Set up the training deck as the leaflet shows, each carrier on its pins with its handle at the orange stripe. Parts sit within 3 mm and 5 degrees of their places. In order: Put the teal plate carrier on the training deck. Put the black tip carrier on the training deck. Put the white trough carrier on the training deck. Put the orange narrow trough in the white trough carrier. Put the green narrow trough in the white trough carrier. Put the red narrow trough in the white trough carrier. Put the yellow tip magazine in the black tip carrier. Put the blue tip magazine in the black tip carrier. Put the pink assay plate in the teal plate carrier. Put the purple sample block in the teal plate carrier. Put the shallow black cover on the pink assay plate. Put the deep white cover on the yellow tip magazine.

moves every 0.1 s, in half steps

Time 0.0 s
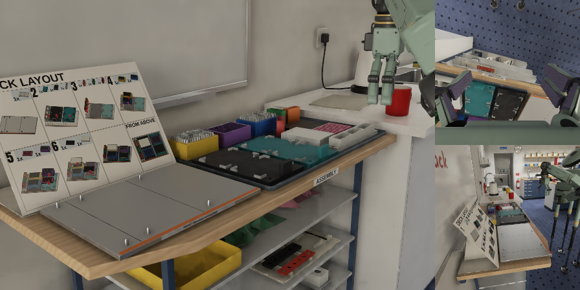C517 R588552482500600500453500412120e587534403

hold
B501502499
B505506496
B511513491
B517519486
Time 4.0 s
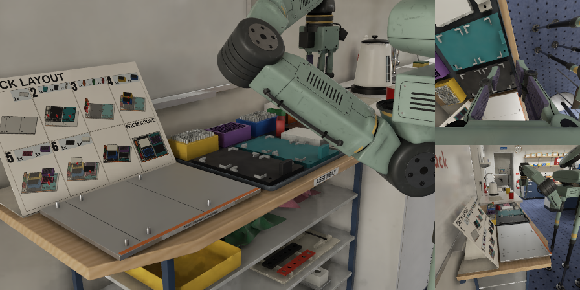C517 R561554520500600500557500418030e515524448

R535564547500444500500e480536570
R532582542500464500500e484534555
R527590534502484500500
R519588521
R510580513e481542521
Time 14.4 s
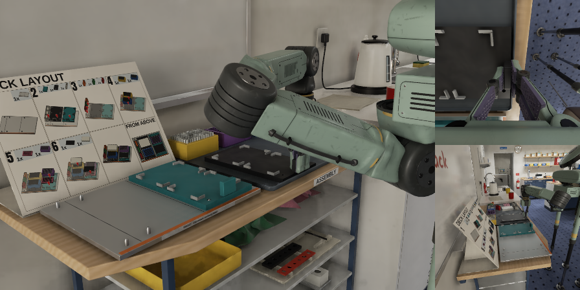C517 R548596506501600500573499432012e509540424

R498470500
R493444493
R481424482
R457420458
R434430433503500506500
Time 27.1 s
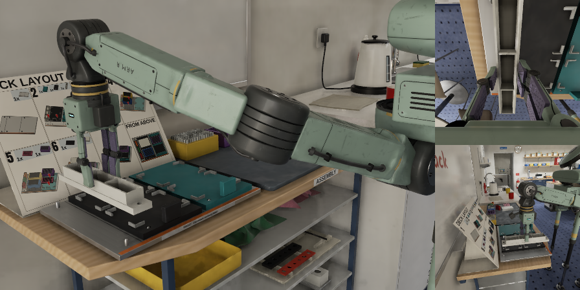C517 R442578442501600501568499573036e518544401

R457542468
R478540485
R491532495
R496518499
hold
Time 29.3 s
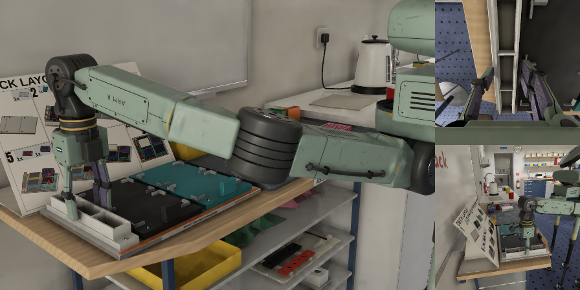C517 R438592440500600500568500573051e516551399

hold
R500498500
R500488500
R500472502
R507448509
R517430522500500500493
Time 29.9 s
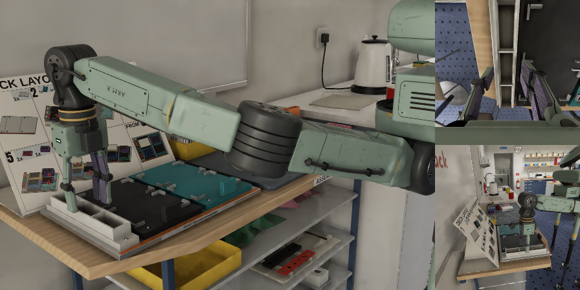C517 R438587440500600500568500573051e516548401

R538438551500506500500
R560452582500512500500
R573474599500516498500
R575488600500520498500
R575498600500524498500
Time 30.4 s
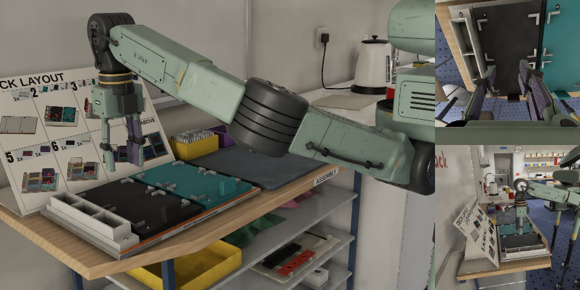C517 R452575458500600500574500567044e518541403

R575500600500526498500
R580500604502528498500
R578500604502530500500
R575500602502532500500
R576500604502534498500
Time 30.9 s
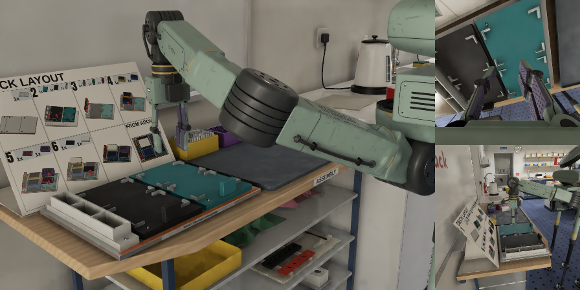C517 R473575485499600500589501546044e515539410

R575502600500534498500
R575502602500534498500
R575500600502536500500
R578500604502538500500
R577500602500538500500
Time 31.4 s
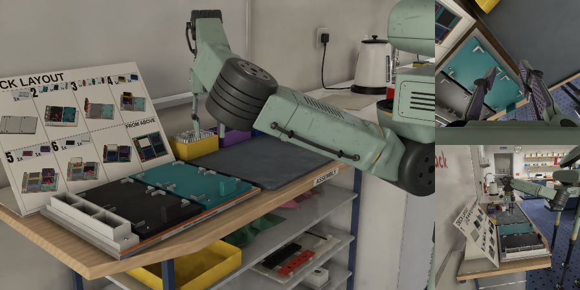C517 R496575514500600500599500511044e509537428

R575500600500536498500
R575500602502536498500
R575500602502538500500
R577500602502538500500
R577500602502536500500
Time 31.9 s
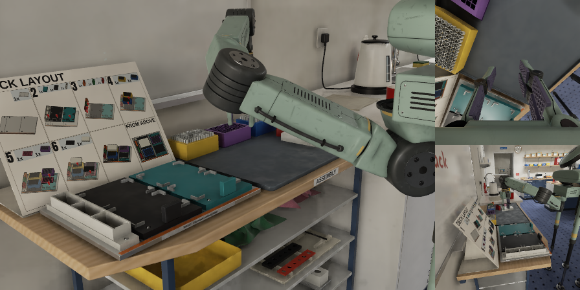C517 R515575538500600499598500481044e508536454

R578500604500534500500
R575500602500534500500
R575500600502534500500
R575500600502532500500
R575500600502530500500
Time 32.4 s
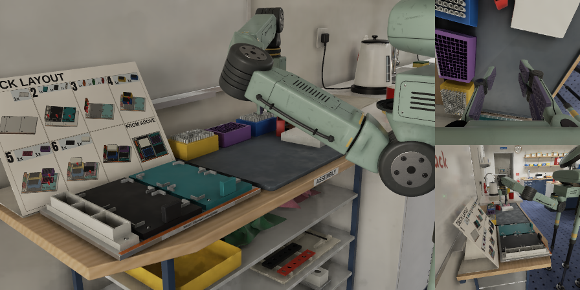C517 R536575564500600499587499451044e516536483

R576500604502528502500
R573502603502526502500
R573502601502524500500
R573506599502522500500
R570512595502518502500
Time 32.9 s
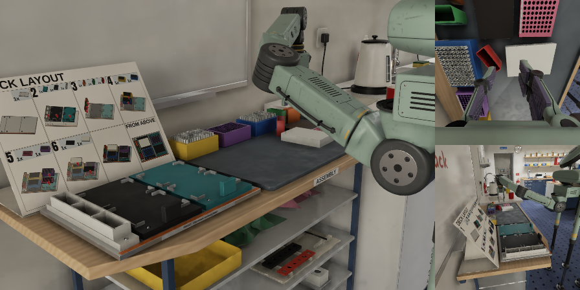C517 R559575593501600498571498430044e536539510

R556518579504512501500
R539520557
R524522537502502500500
R511522521
R501514508
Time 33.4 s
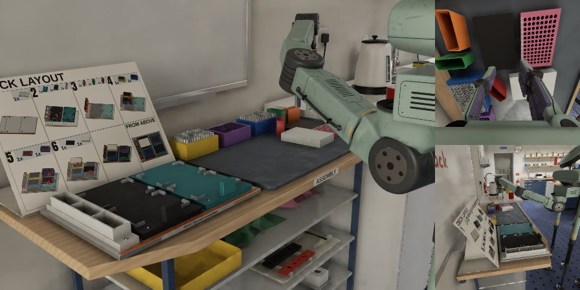C517 R569580607500600499566499425044e551543522

R500506502
hold
hold
B501499500
B507494500
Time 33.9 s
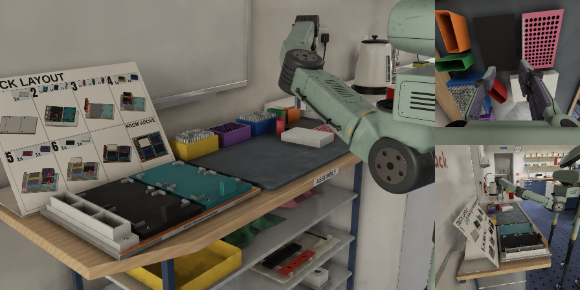C517 R570581607500600500567500425044e550543522

B518485500
B531476500
B539470500
R498502502 B542468500
B538470500
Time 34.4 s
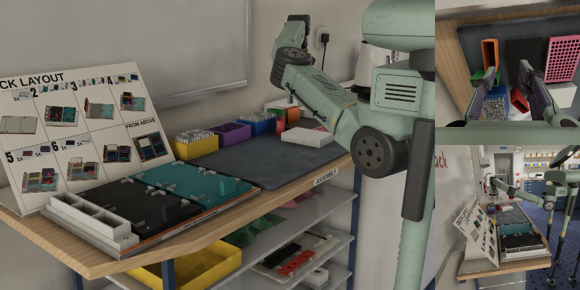C517 R566581630500600500567500425044e547543542

B529477500
B516487500
hold
hold
hold
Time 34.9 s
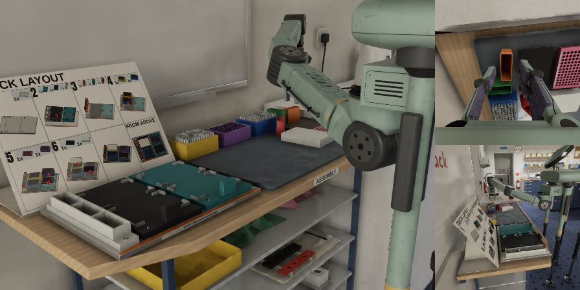C517 R565581637500600500567500425044e546543553

hold
hold
hold
hold
R498510500
R494524501
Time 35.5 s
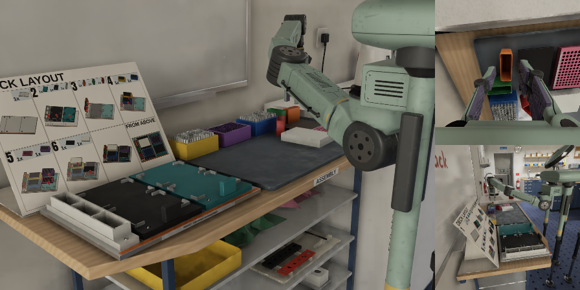C517 R565582637500600500567500425044e546544552

R494542499
R496550499
R498542500
R500526500502502500473
R500514500
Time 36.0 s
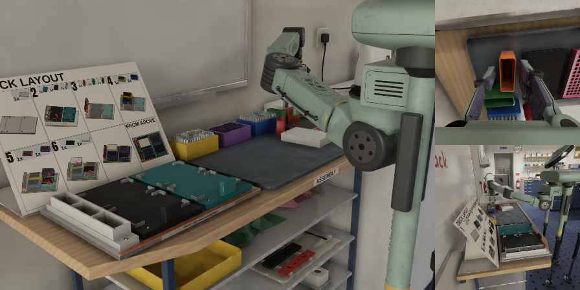C517 R564592637500600500566500425043e541548552

R500504500500500500500
hold
R500500500
hold
hold
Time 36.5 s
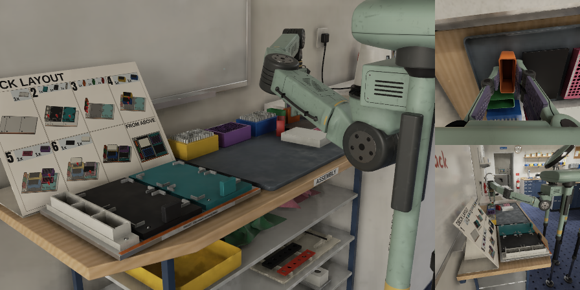C517 R564592637500600500566500425025e541548552

hold
hold
R500488500
R500472500
R502444500
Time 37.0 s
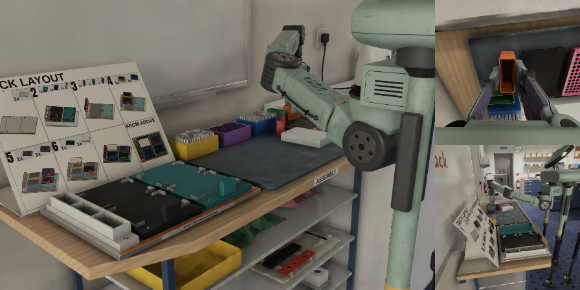C517 R564588637500600500566500425025e542547552

R497424494
R477424469500498500500
R457440440500494500500
R437464414500488500500
R427484401500484500500
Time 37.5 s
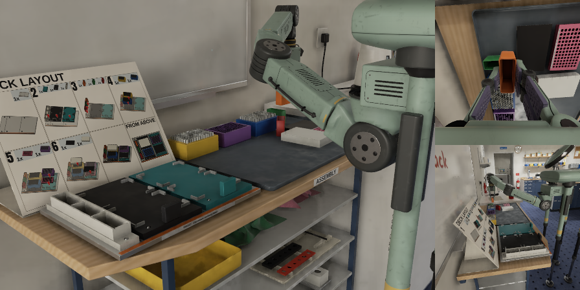C517 R556573626500600501569501428025e534538542

R424496396498482498500
R424498394498478498500
R426500395498476498500
R424500396498474498500
R426502395496474499500
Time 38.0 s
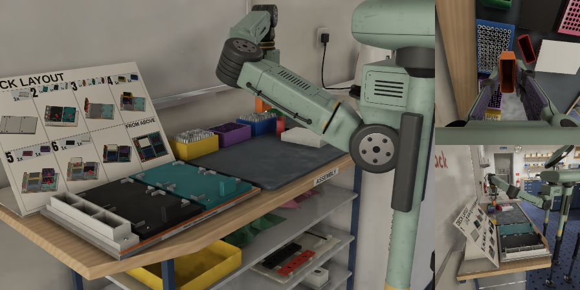C517 R534573597500600501584501445025e513536515

R426502395498472500500
R426502395498470500500
R424500394498468498500
R424500396498468498500
R424502396498468500500
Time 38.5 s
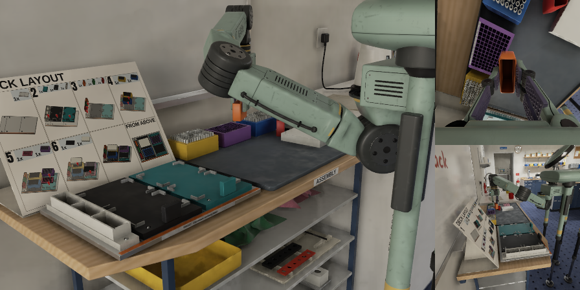C517 R515573573500600501594500467025e504536486

R426502395498466500500
R426500395498466500500
R427500397498466500500
R424502396498466500500
R426502395500466498500
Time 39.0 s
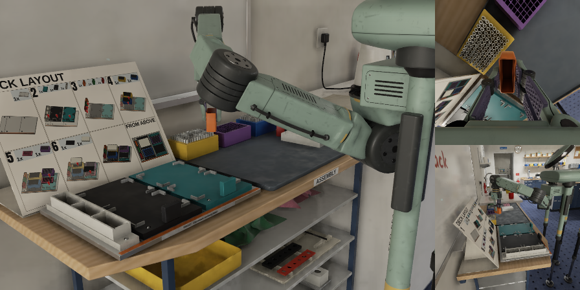C517 R495573546500600500600500498025e505537459

R429500397500466500500
R427500397498466500500
R427500399498468500500
R425500398498466500500
R427500397500468500500
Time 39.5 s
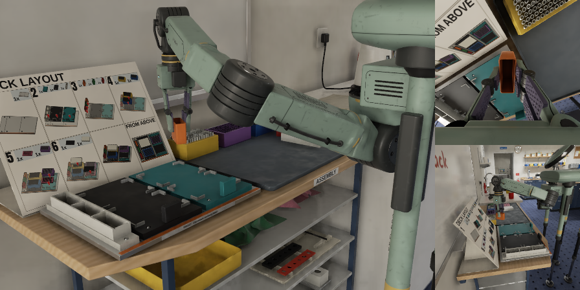C517 R473573516500600500595500531025e510540440

R429500399500470500500
R429500399498470502500
R427500397498470502500
R424500396498472502500
R427500397498474500500
